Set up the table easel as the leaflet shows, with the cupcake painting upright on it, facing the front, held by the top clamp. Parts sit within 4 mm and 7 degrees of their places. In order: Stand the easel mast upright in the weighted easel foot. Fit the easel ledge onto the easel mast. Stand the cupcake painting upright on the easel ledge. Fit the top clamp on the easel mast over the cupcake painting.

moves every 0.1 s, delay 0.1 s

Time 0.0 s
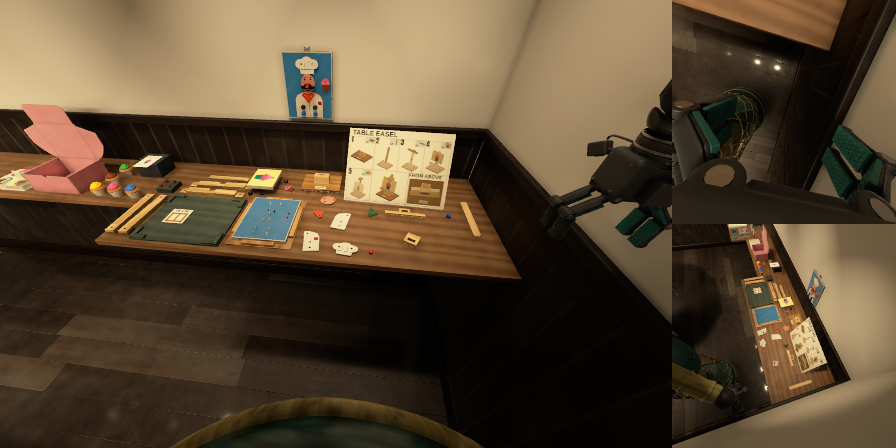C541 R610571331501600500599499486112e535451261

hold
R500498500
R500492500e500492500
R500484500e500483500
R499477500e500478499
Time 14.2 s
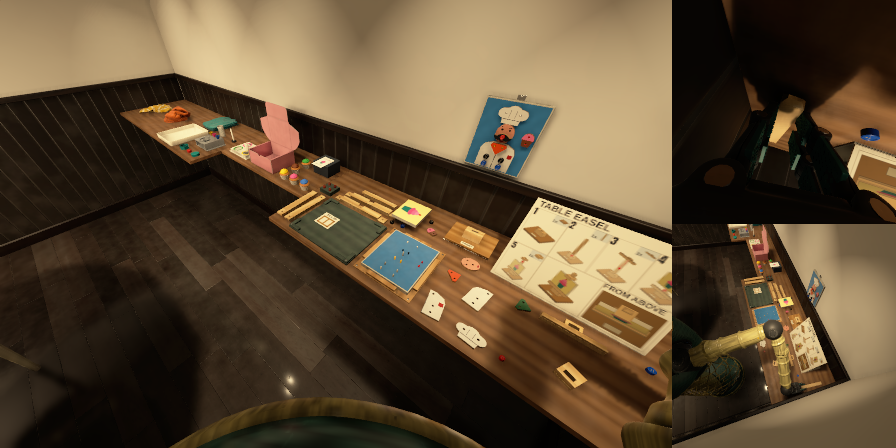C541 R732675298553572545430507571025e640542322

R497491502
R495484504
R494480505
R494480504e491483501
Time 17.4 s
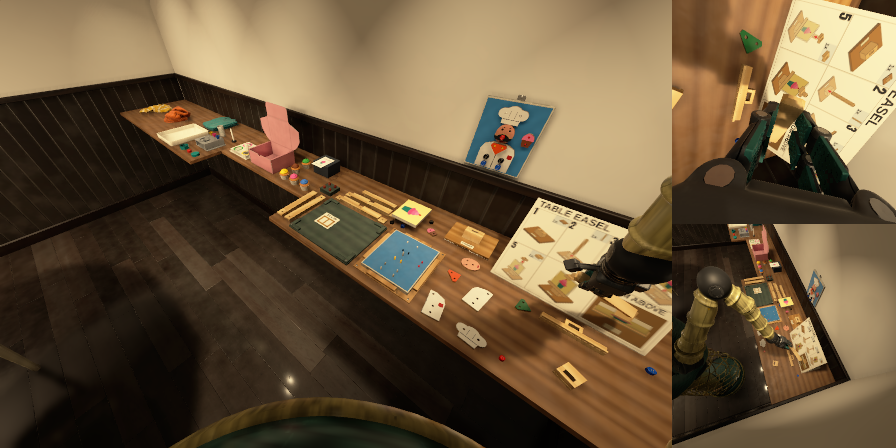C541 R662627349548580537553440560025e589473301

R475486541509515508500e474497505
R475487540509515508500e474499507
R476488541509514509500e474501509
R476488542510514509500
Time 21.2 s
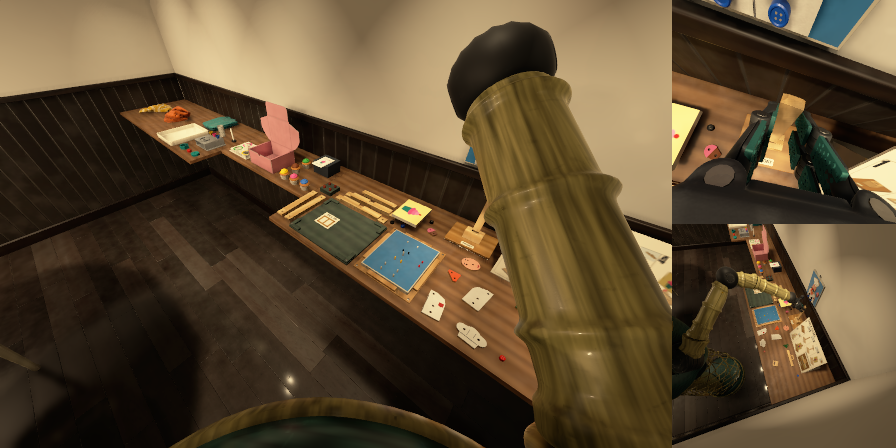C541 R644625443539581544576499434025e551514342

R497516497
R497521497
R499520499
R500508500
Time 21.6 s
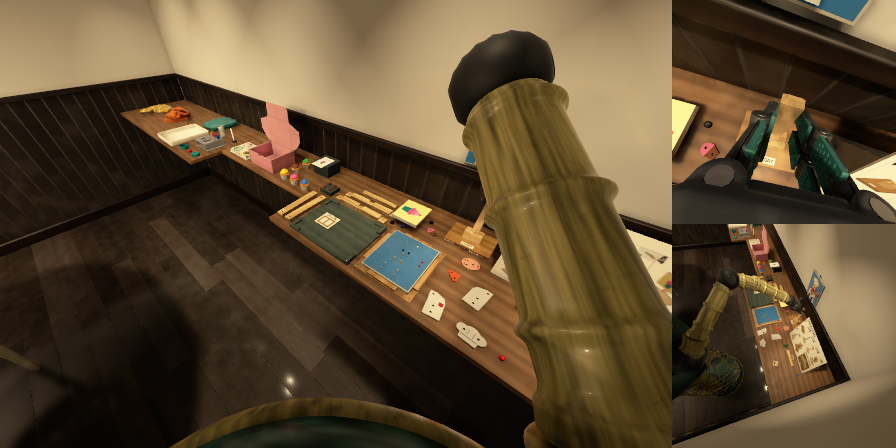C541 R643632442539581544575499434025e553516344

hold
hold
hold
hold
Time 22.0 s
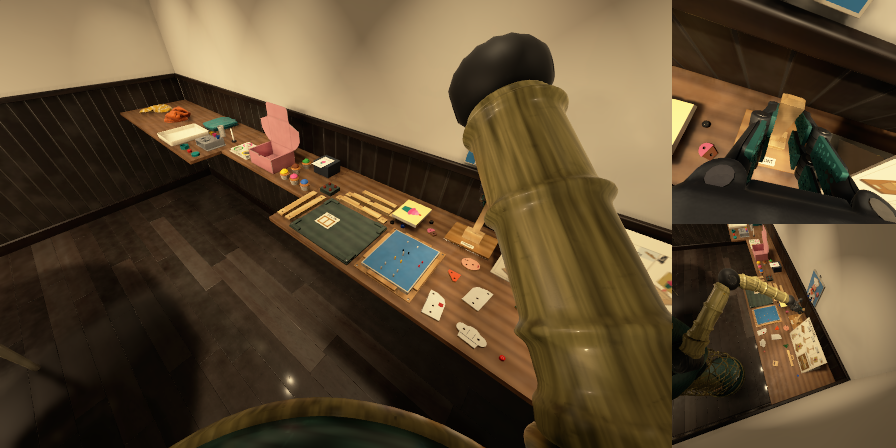C541 R643632442539581544575499434025e553517344

R500501500
hold
R500501500499500500523
hold
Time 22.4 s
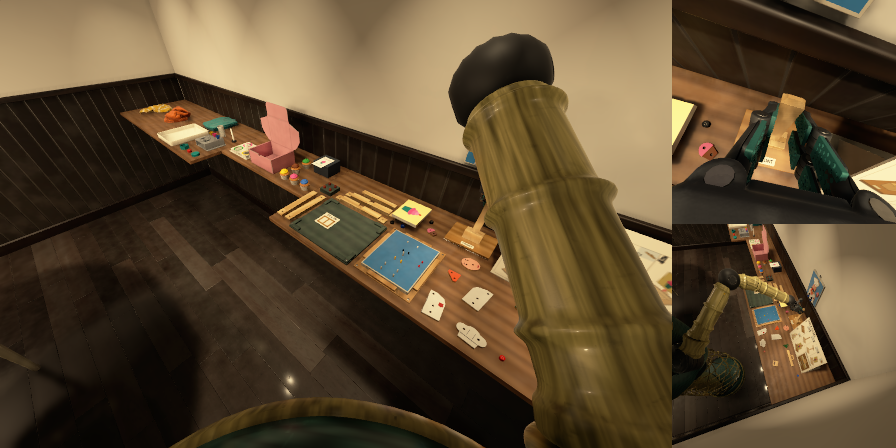C541 R643632442539581544575499434025e553517344

hold
hold
R499497500
R500493501
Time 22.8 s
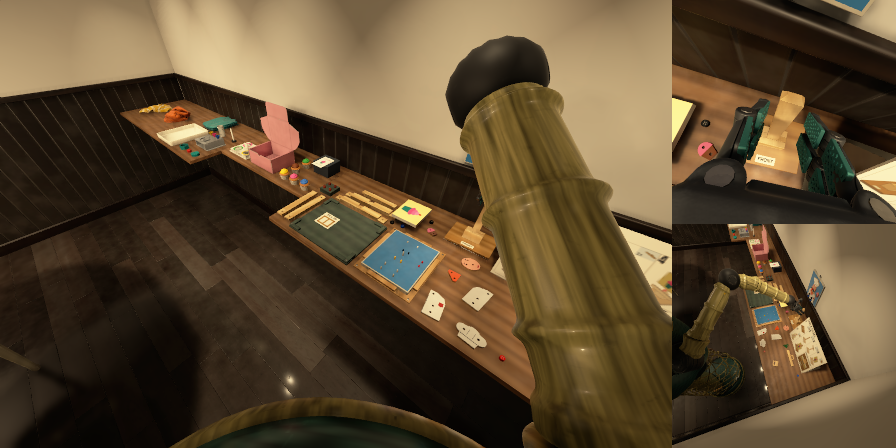C541 R643633442539581543576499434048e552518344

R501488501
R502481497
R501477490501500500500
R500483476502500499500
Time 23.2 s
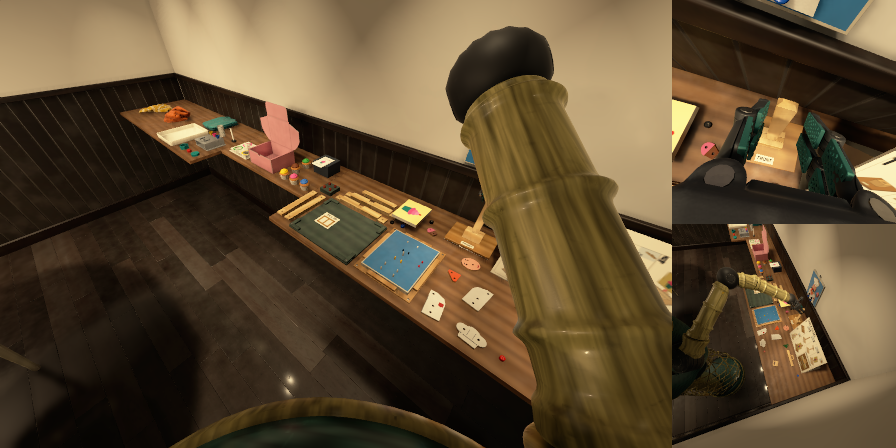C541 R644627441539581544576499435048e551515343

R501493461
R504503453501501499500
R509509450501501499505
R513515450501501499500
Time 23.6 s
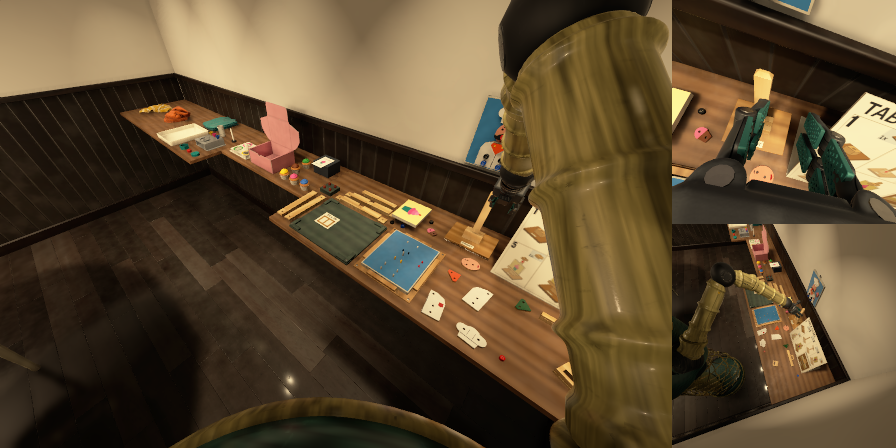C541 R645625424541579545575499434048e559500334

R516517452501501499506
R518520453501501499500
R519521455501501499504
R519521456502500500500e578500463
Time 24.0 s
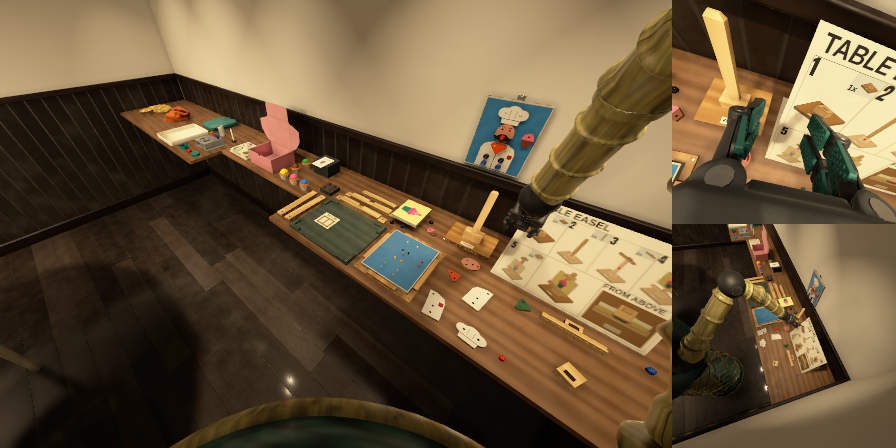C541 R652633404544577546574499433059e587489321

R519521456502500500503e574505462
R520522455502501499500e564509465
R519522455501501499504e556512467
R517521455501501499500
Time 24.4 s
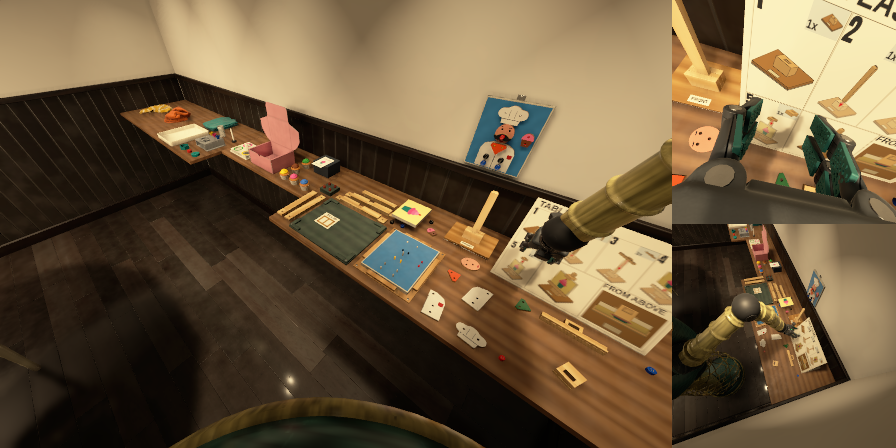C541 R661642385545575548573500432067e618491306

R517521454502501499500
R518520454502501498500
R519521454
R518521455501501499500
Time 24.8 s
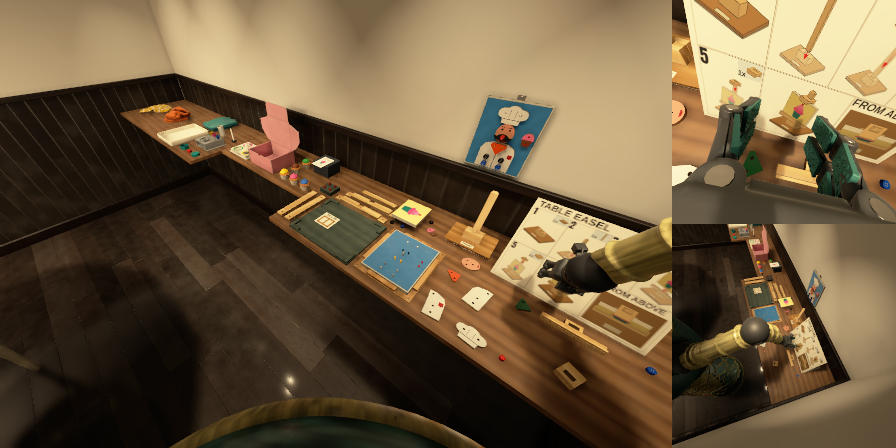C541 R669651365547573549573500431068e639497291

R518521457501501499500
R517518462501501499500e532519467
R514515468e526516471
R510510478e516510481
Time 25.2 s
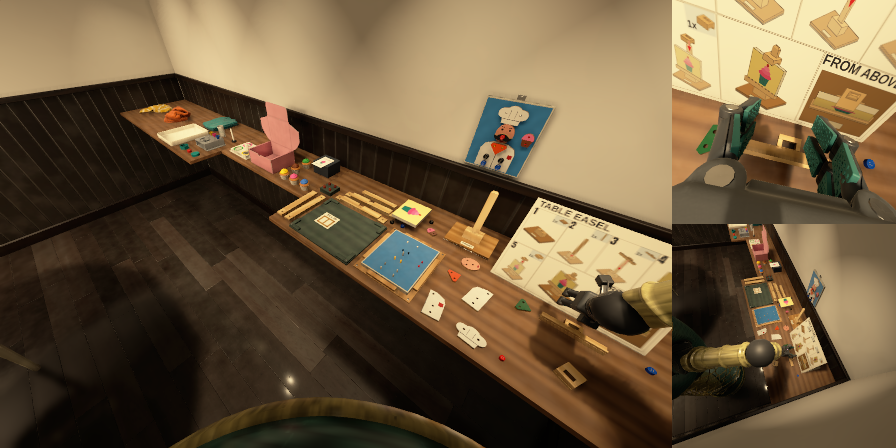C541 R677660347548572550572500431068e655505277

R505505489e507505491
R501502496e502502497
R499499499
hold
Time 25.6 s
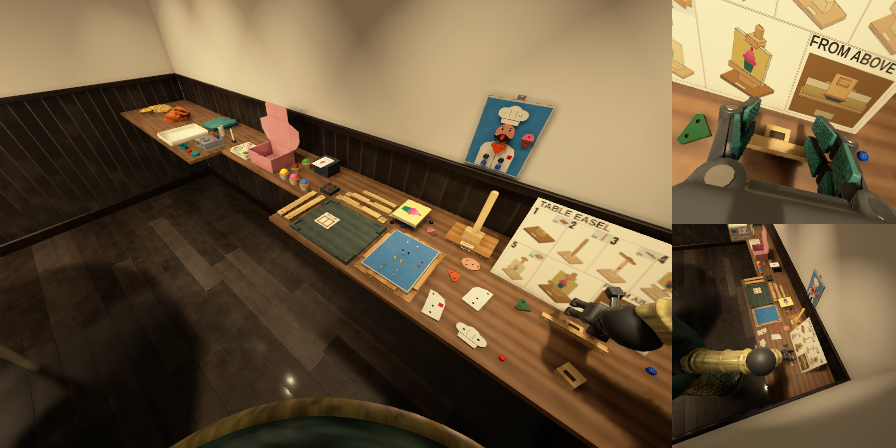C541 R679662343548572550572500431068e660509270

hold
hold
hold
hold
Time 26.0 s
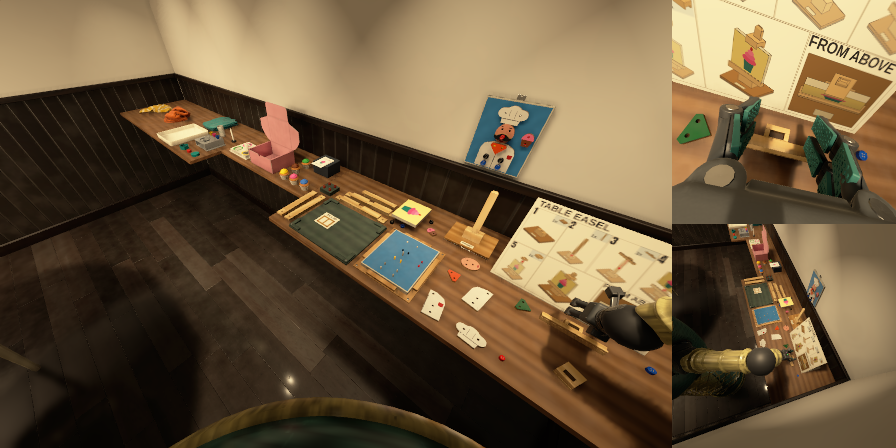C541 R679662343548572550572500430068e660508271

hold
R499499500
R498499500
hold
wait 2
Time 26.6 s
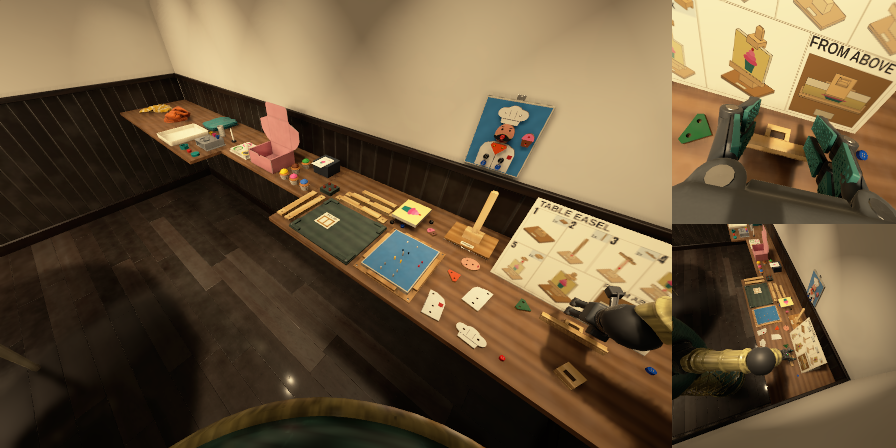C541 R679662343548572550572500430068e659508271

R502505502
R504511504500500499500
R507518506
R508521508
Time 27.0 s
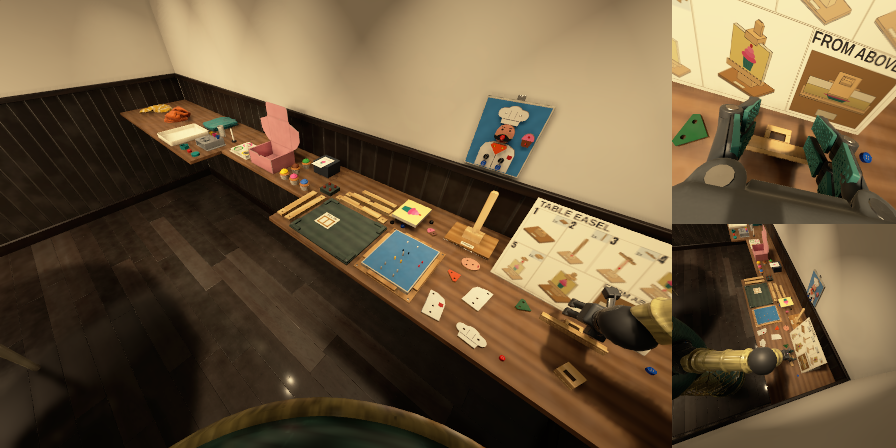C541 R680665344549572550572499431068e660510272

R506521507
R505517504
R502512503
R501507502
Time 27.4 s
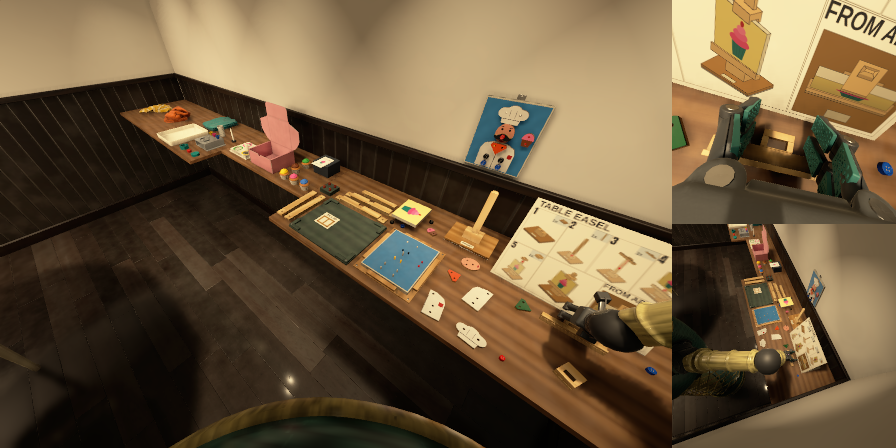C541 R683674347549572550572499430068e663519276

hold
hold
R499499500500500500460
R499499500500500499460
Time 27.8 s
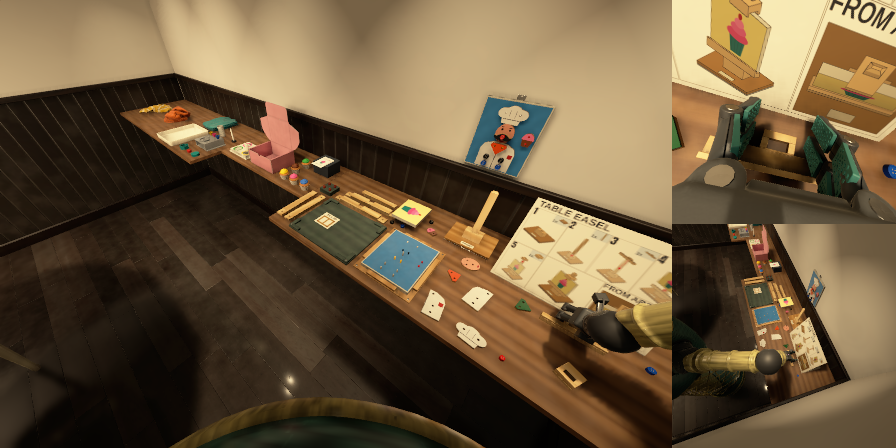C541 R683675347549572550572499431068e664521277

R499499500500500499460
R499500500500500500460
R499498500500500500490
R498491498500500500490
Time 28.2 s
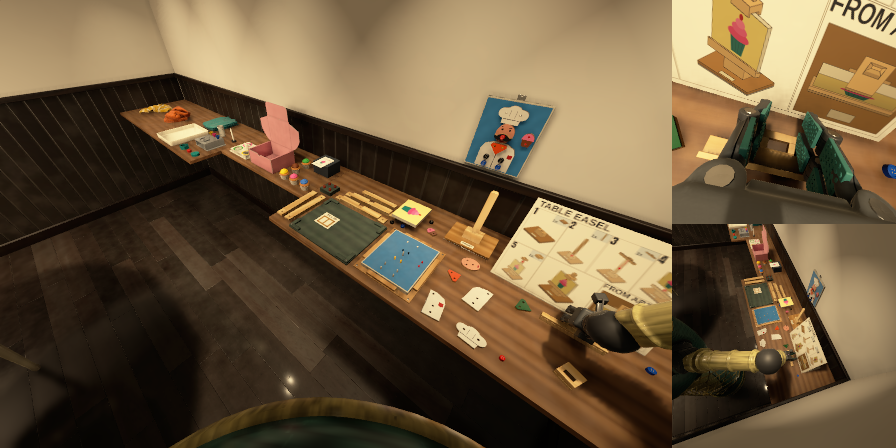C541 R683675347549572550572499431043e664521277

R497484497500500500490
R496479496
R496480496
R497487498500500500500
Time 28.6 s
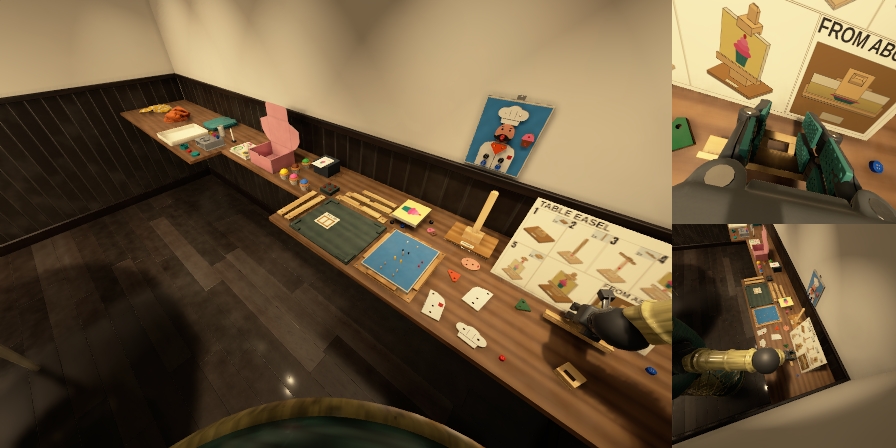C541 R682668346549572550572499431043e662516275

hold
hold
hold
hold
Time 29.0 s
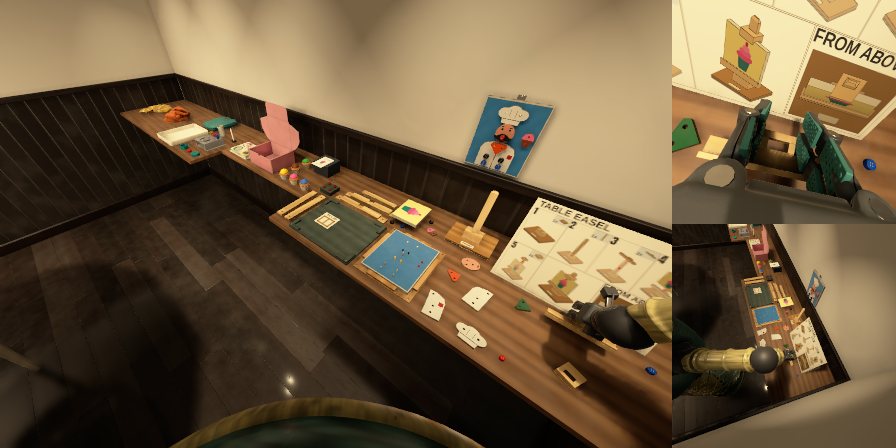C541 R682667345549572550572499431043e660513274

hold
R496493508
R493487518e489490510
R489478529
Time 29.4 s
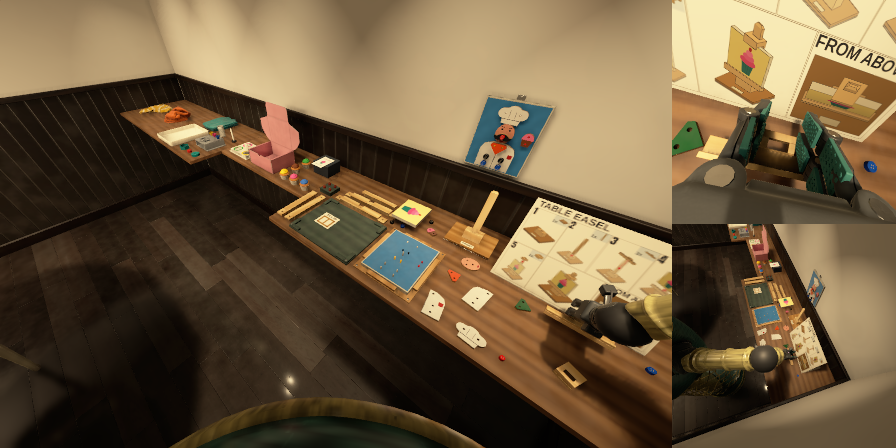C541 R681665348549571550572499431043e660512275

R485471537
R482467543499499501500
R481467544
R482466544499500501500
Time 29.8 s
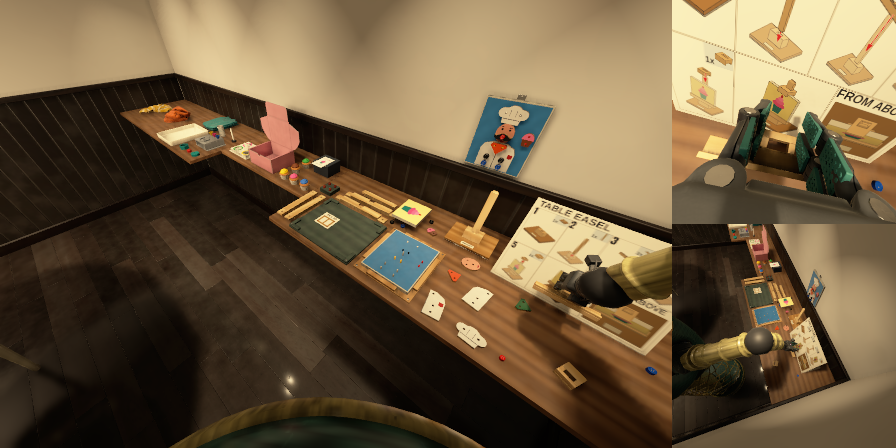C541 R675653364548572550572499431043e648502285

R482467543499500501500
R482467544499499501500e451477528
R481467543499499501500e448479528
R482467543498499502500e442481529
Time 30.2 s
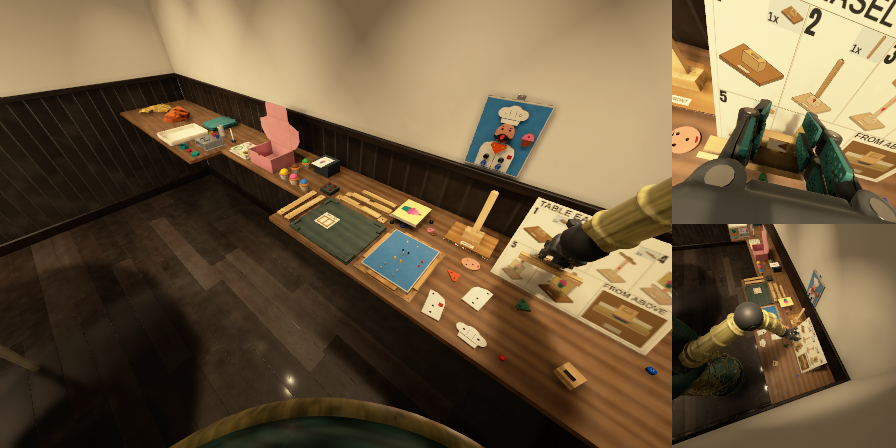C541 R667639383547574549573499432043e627491298

R483468543
R484469543498500501500
R486469542498500502500
R486469544499499502500
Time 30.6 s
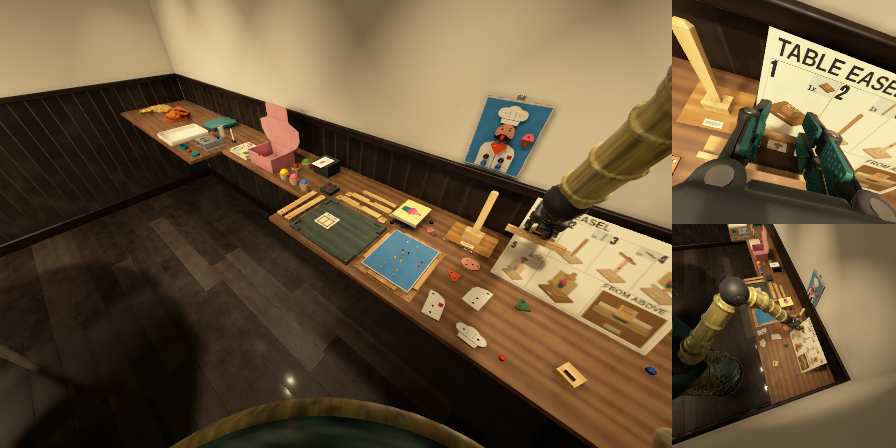C541 R660626402544576547573499432043e599485312

R488470544499499501500
R491472544498499501500
R492473547498499501500
R496477551498499502500
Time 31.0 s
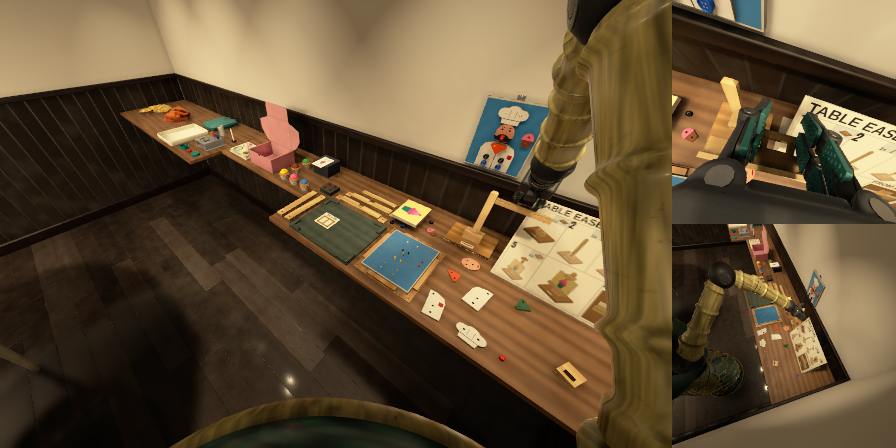C541 R656613421541579546574500433043e568491326

R500482551498499502500
R506491546498499502500
R509499539
R509503527500500501500e509525514
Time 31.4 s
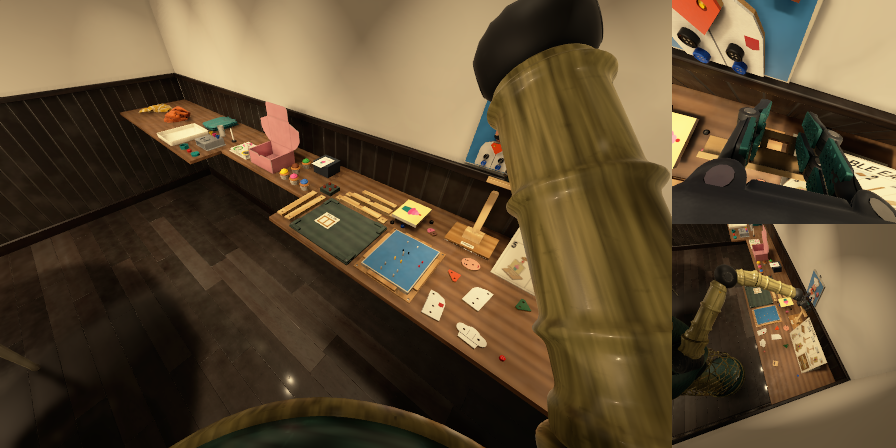C541 R656607442538582543575499434043e556507338

R506502515500500501500e508516509
R503500505e505506503
R501499500
hold
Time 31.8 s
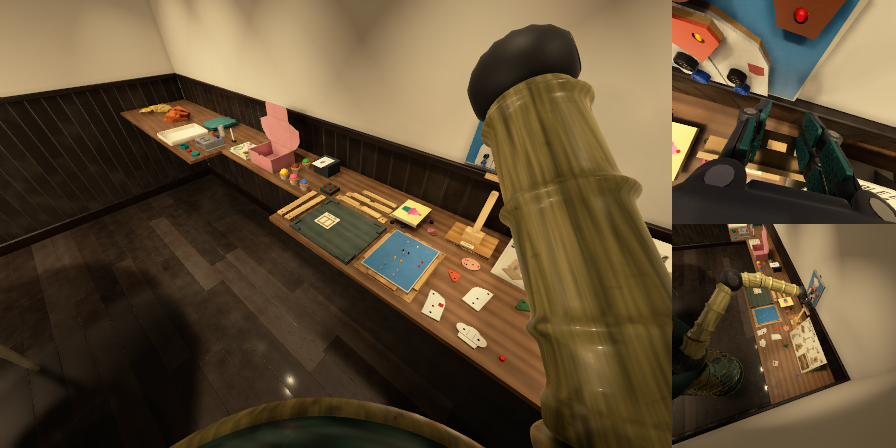C541 R658608448537582543575500434043e559515343

hold
hold
hold
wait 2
R501500500
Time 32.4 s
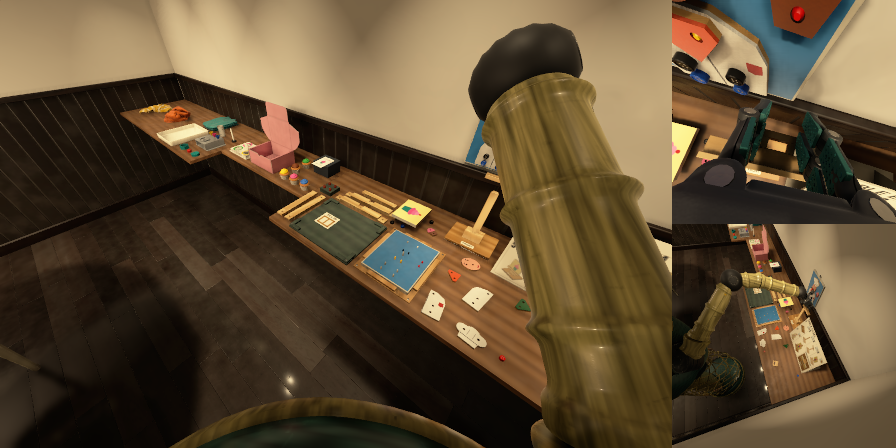C541 R658608448537582543575500434043e559515343

hold
hold
R499499499
hold
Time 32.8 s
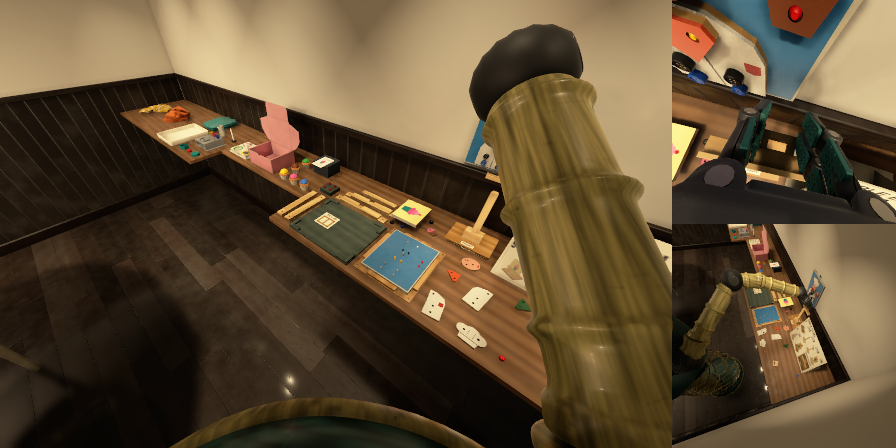C541 R658608448537582543575500434043e559515343

R497503501499499500500
R494508503
R491514505
R487518507499500500500
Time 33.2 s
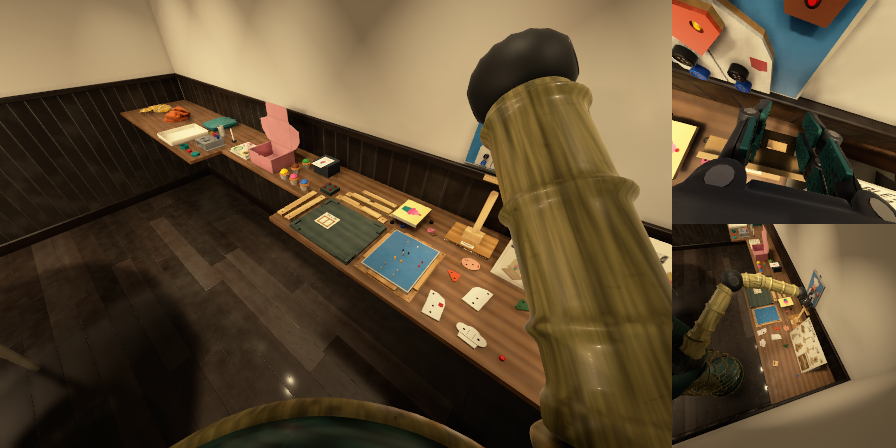C541 R656610449537583542576500435043e559516343

R487517507
R490513506
R494510503500499500500
R497511500
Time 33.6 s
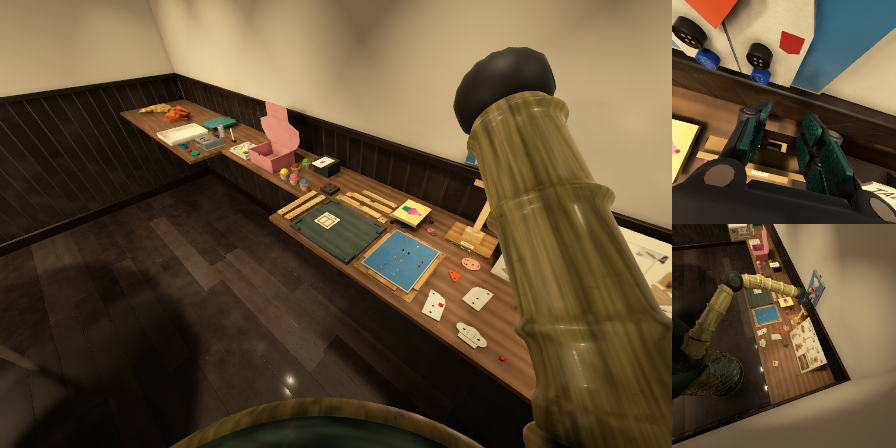C541 R652617451537583542576499435043e557521345

R498515498
R497521497
R495530496e499512505
R495536494
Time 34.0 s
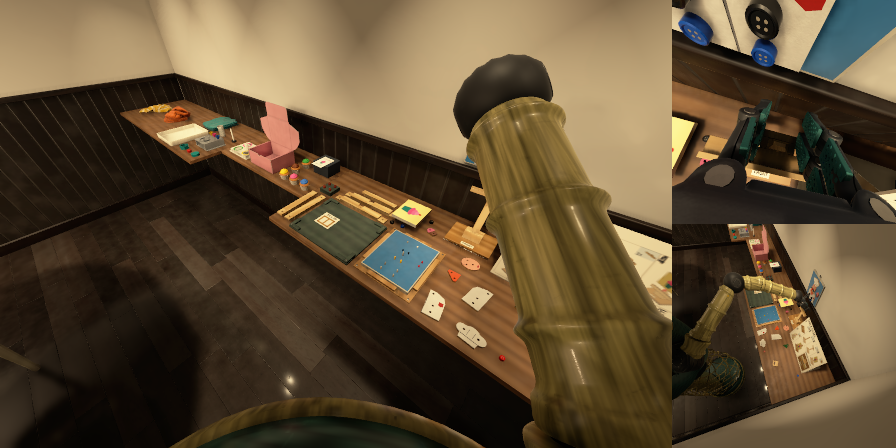C541 R651625451537583542576499435043e557523347

R495539493
R495540494
R495541494
R494540494
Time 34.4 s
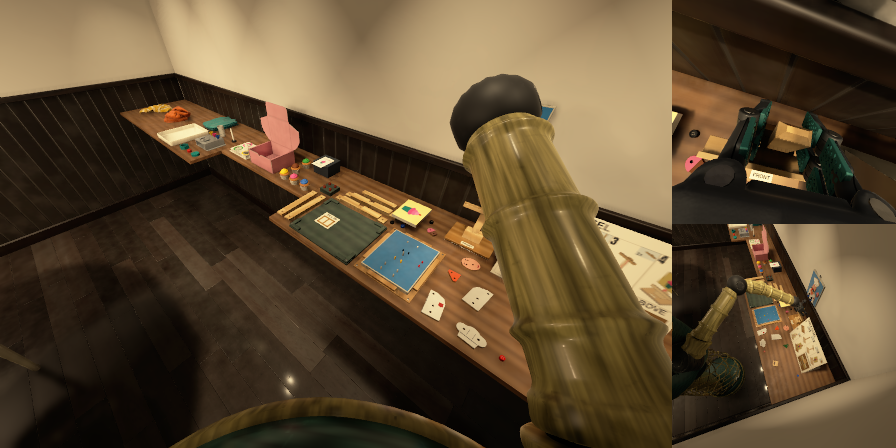C541 R649642448537583542576499435043e559529349

R495539493
R495536493
R496529494e503515505
R498520496e500514505
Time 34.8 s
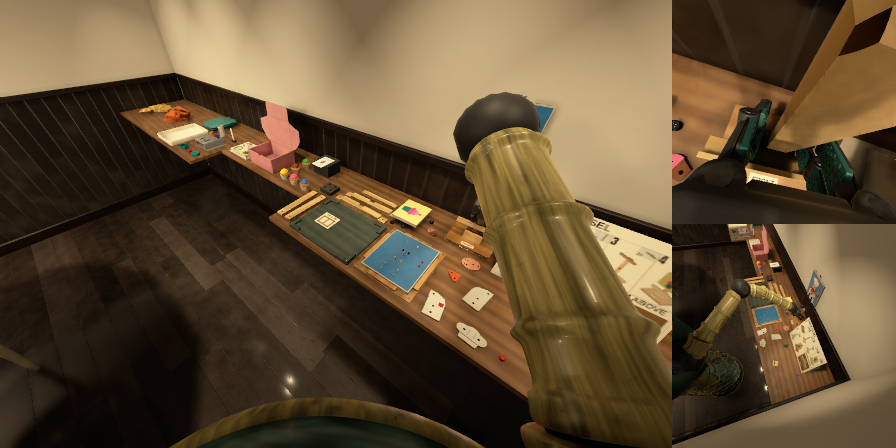C541 R647659446537583542576499435043e563535351

R499512498499500500500e500508502
R500506498
R500502498
hold
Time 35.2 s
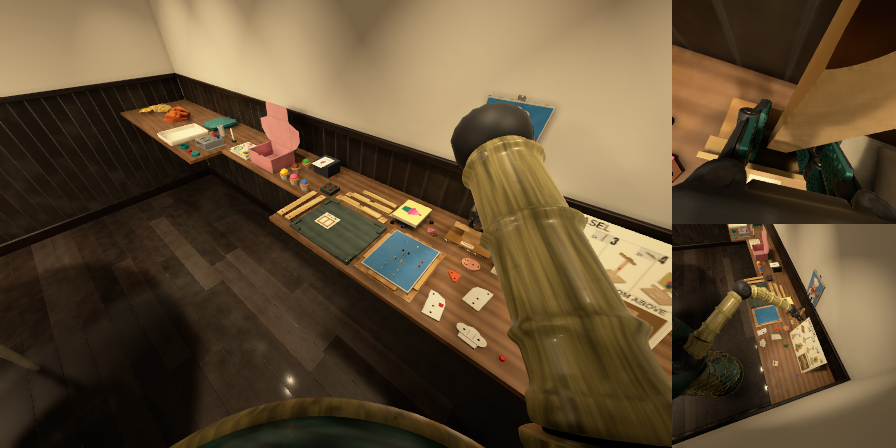C541 R646663445537583542576499435043e563539352

hold
R501502499499500500521
hold
hold
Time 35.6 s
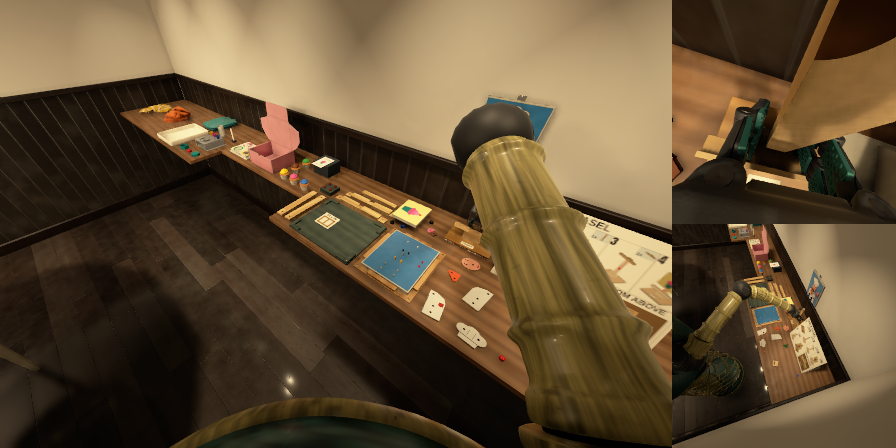C541 R646664445537583542576499435057e563539352

R499498500
R498496499
R497491497
R496484495
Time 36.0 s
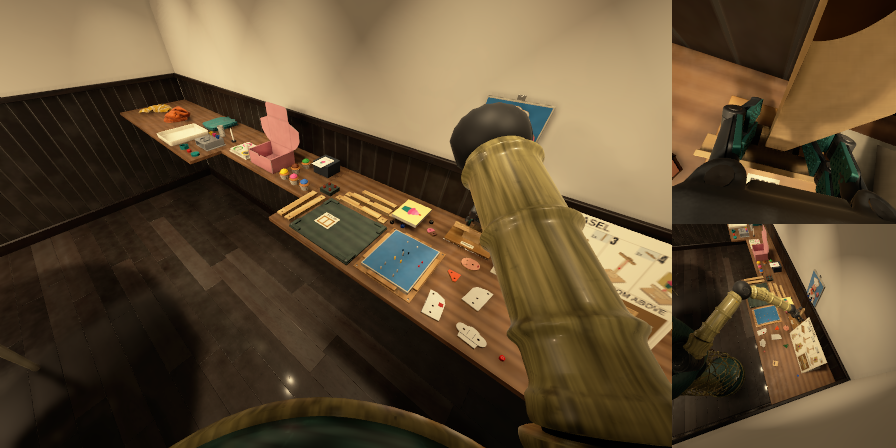C541 R646663445537583541576499435064e563539352

R493477491
R491473488500500501500
R491475488501499503500
R492482489502499506500
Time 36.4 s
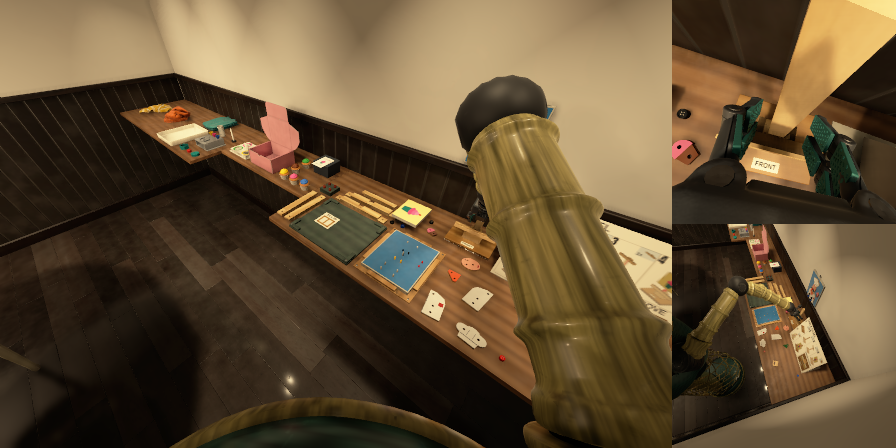C541 R643654441536583542576500435064e561529349

R492489491503499508500
R491493492503498510500
R487494492503498511500
R482494494505498513494
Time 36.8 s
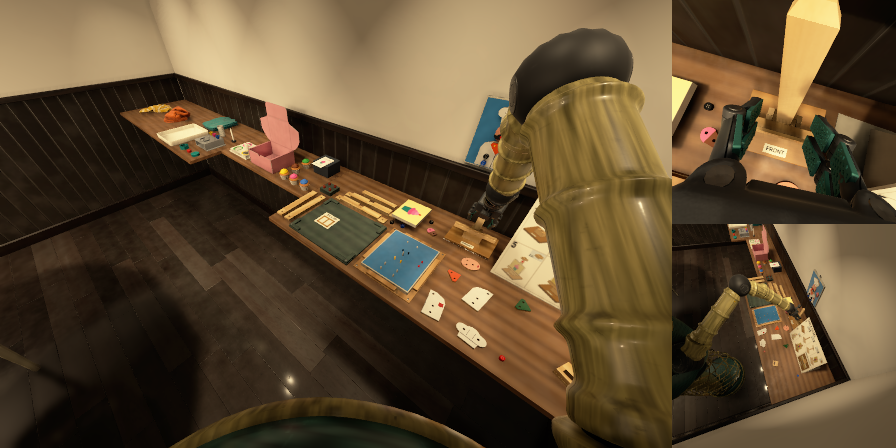C541 R639649437525585546577512437064e573516342

R476496496506497515500
R473497500506496517490
R471500504506496519500e560501476
R470502508507496519494e559511479
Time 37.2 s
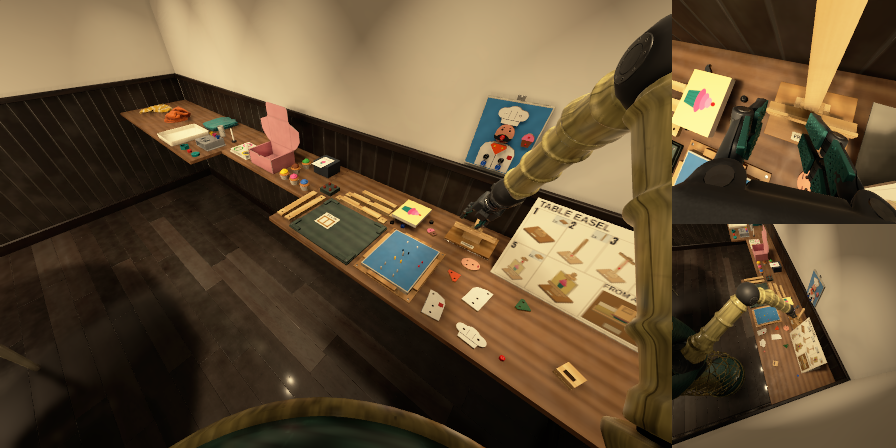C541 R629648436504584553574533442052e596508332

R470505509507496519500e559521481
R472507509507496519494e558529482
R474509510507497519500e555536484
R475511510507497519497
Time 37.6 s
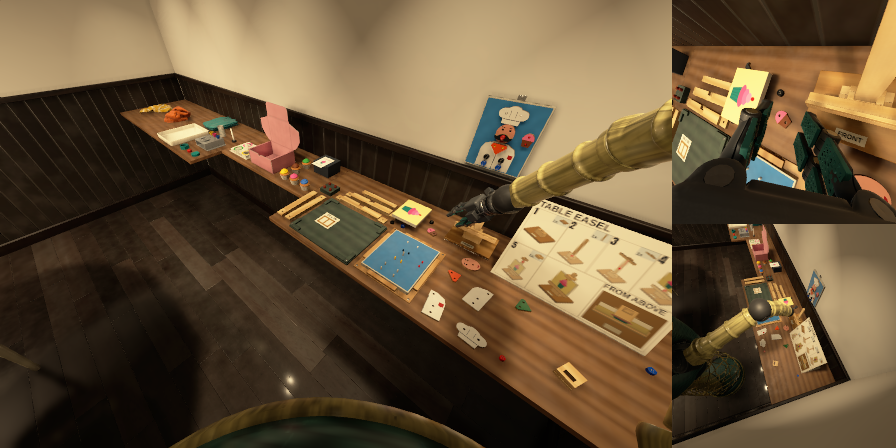C541 R616651439479577560564557450040e620515324

R476513510507496518500
R477515510507496518500
R479516510507497519500
R480517510507497519500
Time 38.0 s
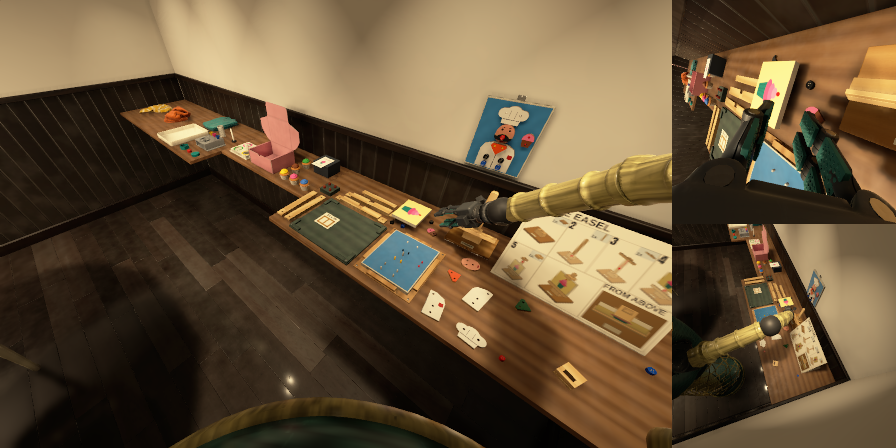C541 R605656444457563565549577458037e637533321

R482517509507497517500
R486516507506497515500
R490511504504498511500
R494507502503499506500
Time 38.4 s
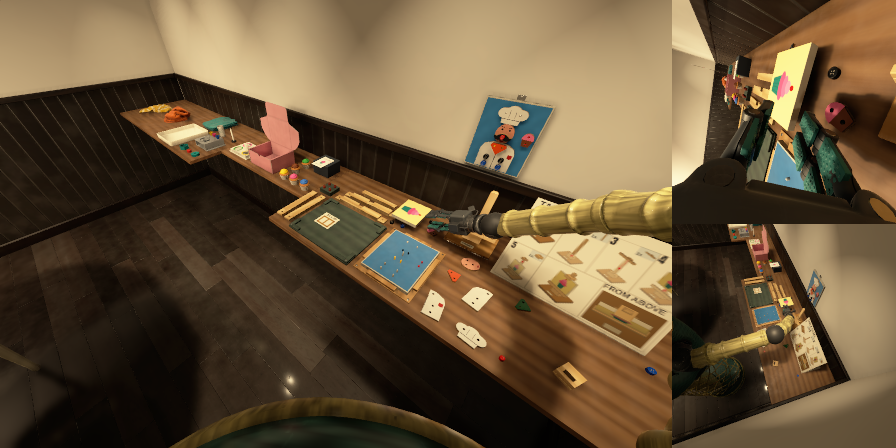C541 R598663447442545567531589467037e644553321

hold
hold
hold
hold
hold
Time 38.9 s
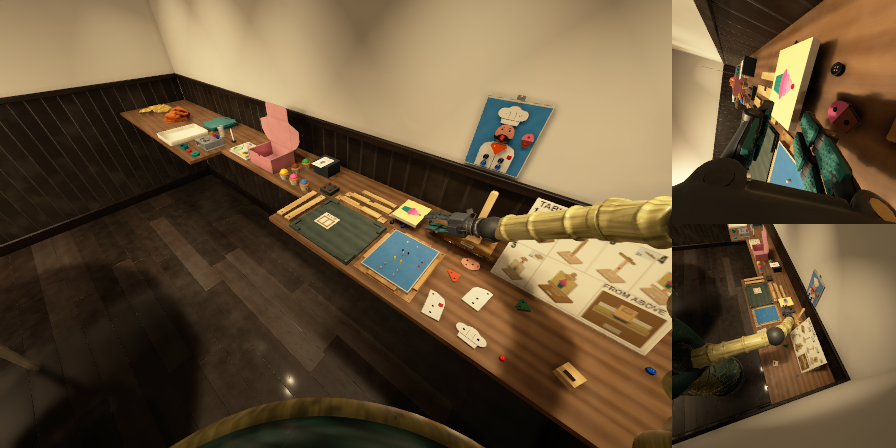C541 R597664448440542568528591469037e645558321

hold
R498500500
R498500501
hold
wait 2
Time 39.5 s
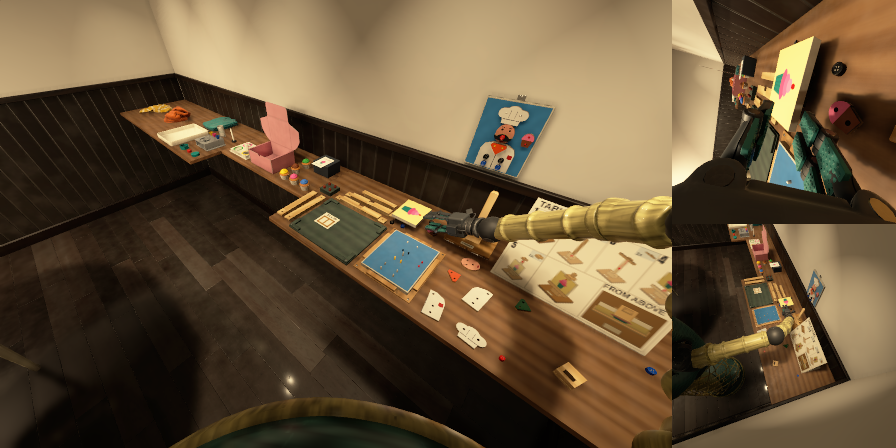C541 R597664448440542568528591469037e645558321

R496505503
R492512508499500500500
R487519513
R484521516499499499500
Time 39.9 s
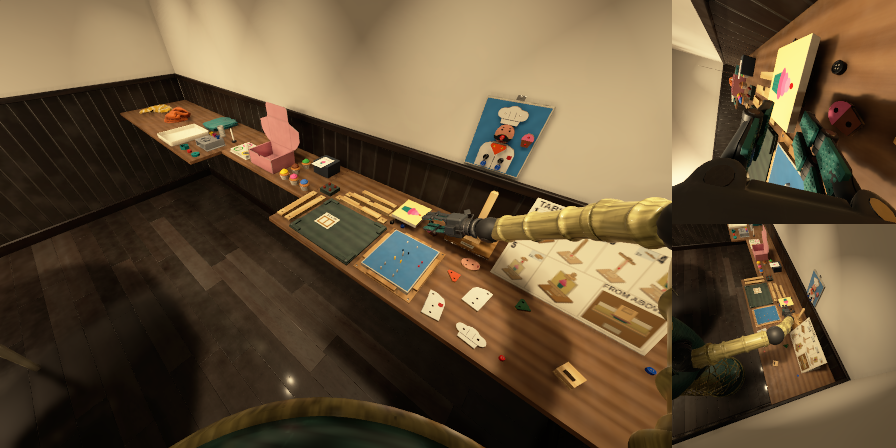C541 R595667450440543568528590468037e643560324

R485518516
R487511514
R490507510
R493504507
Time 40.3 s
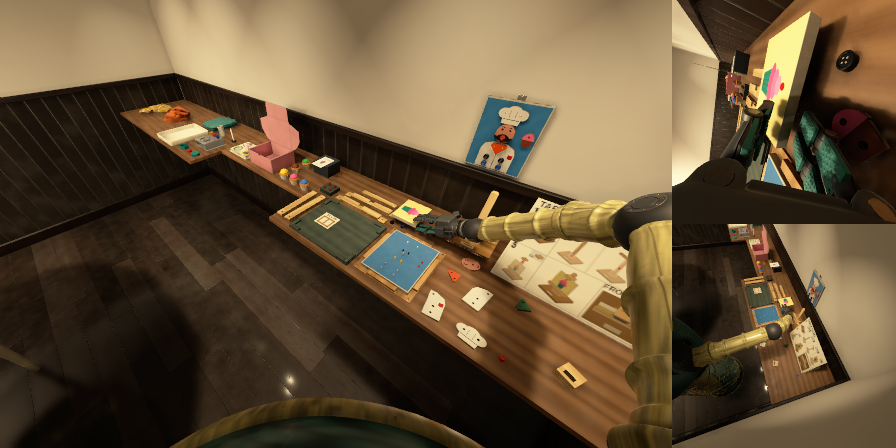C541 R589674456439544567529590468037e635566330

R497502503
hold
hold
R499499500500500500462
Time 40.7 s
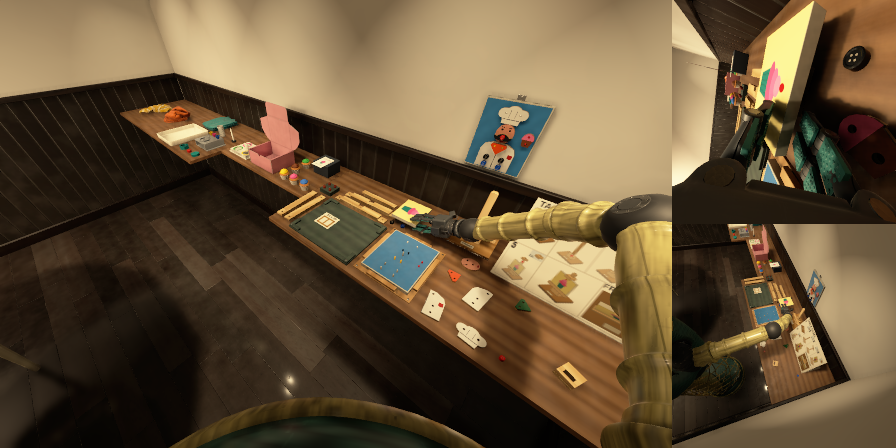C541 R587676458440544567529590468037e633568332

hold
hold
hold
R500503499
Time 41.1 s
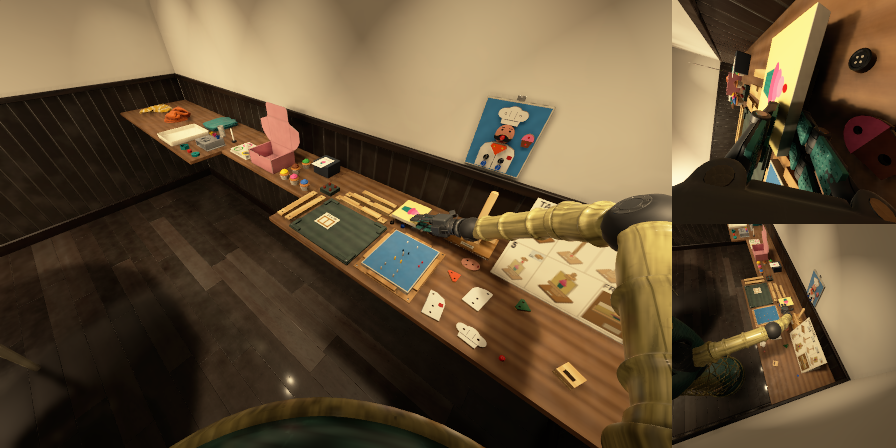C541 R587674459440543567529590469025e634568332

R500495500e496489502
R499485501
R497471502
R497463502
